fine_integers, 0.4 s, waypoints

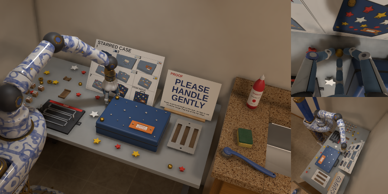R 559 -257 20, 0 1 -100, -50 -87 0, 27, tips 0 -22 147, 18 10 147, -19 11 147. Base. Camera -786 -723 1215, 76 15 -63, 26 -96 9
55937,-25734,1971,-30318,8030,87,2699,0,-2176,14666,1814,1026,14720,-1897,1091,14697,0,0,0

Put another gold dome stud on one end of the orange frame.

55950,-25730,1514,-30322,8022,69,362,0,-1514,14670,1057,649,14685,-1258,711,14655,-8,2,-3
